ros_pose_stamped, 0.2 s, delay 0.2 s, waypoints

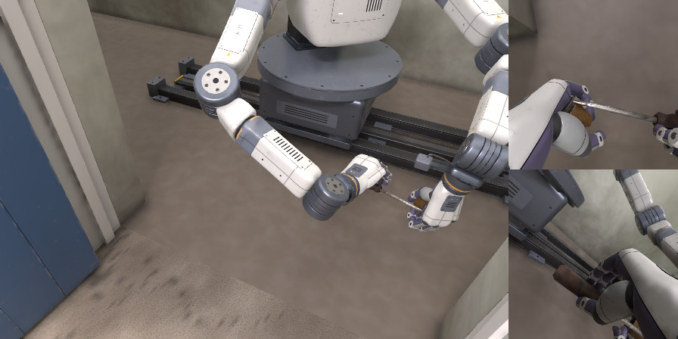R 457 -94 143, -19 58 -79, -48 65 59, 17, tips 23 30 124, 22 63 126, 4 61 126, -12 59 122, -28 58 109. L 537 -14 112, -70 7 -71, -67 29 69, 11, tips 14 -29 124, 22 -52 99, 3 -58 116, -12 -50 94, -20 -30 79. Base. Camera 977 -542 746, -71 22 -67, 29 96 1
right_pose: {position: {x: 0.4565, y: -0.0936, z: 0.1433}, orientation: {x: 0.265, y: -0.909, z: -0.322, w: 0.008}}
right_gripper: {position: 0.0174}
right_thumb: {thumb_x: 0.0229, thumb_y: 0.0299, thumb_z: 0.1243}
right_index: {index_x: 0.0218, index_y: 0.0632, index_z: 0.1258}
right_middle: {middle_x: 0.0037, middle_y: 0.0614, middle_z: 0.1260}
right_ring: {ring_x: -0.0124, ring_y: 0.0593, ring_z: 0.1215}
right_little: {little_x: -0.0279, little_y: 0.0577, little_z: 0.1091}
left_pose: {position: {x: 0.5370, y: -0.0140, z: 0.1121}, orientation: {x: 0.540, y: -0.750, z: -0.254, w: 0.285}}
left_gripper: {position: 0.0113}
left_thumb: {thumb_x: 0.0141, thumb_y: -0.0286, thumb_z: 0.1236}
left_index: {index_x: 0.0219, index_y: -0.0518, index_z: 0.0989}
left_middle: {middle_x: 0.0032, middle_y: -0.0578, middle_z: 0.1163}
left_ring: {ring_x: -0.0116, ring_y: -0.0505, ring_z: 0.0938}
left_little: {little_x: -0.0198, little_y: -0.0299, little_z: 0.0786}
base: {forward: 0.0000, left: 0.0000, turn_left: 0.000}

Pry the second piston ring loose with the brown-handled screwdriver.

right_pose: {position: {x: 0.4614, y: -0.0911, z: 0.1462}, orientation: {x: 0.259, y: -0.944, z: -0.202, w: -0.017}}
right_gripper: {position: 0.0020}
right_thumb: {thumb_x: 0.0184, thumb_y: 0.0668, thumb_z: 0.1073}
right_index: {index_x: 0.0198, index_y: 0.0415, index_z: 0.1165}
right_middle: {middle_x: 0.0043, middle_y: 0.0483, middle_z: 0.1199}
right_ring: {ring_x: -0.0117, ring_y: 0.0533, ring_z: 0.1195}
right_little: {little_x: -0.0276, little_y: 0.0579, little_z: 0.1091}
left_pose: {position: {x: 0.5317, y: -0.0169, z: 0.1104}, orientation: {x: 0.537, y: -0.754, z: -0.255, w: 0.278}}
left_gripper: {position: 0.0009}
left_thumb: {thumb_x: 0.0138, thumb_y: -0.0296, thumb_z: 0.1237}
left_index: {index_x: 0.0217, index_y: -0.0515, index_z: 0.0982}
left_middle: {middle_x: 0.0033, middle_y: -0.0566, middle_z: 0.1160}
left_ring: {ring_x: -0.0113, ring_y: -0.0477, ring_z: 0.0908}
left_little: {little_x: -0.0179, little_y: -0.0337, little_z: 0.0825}
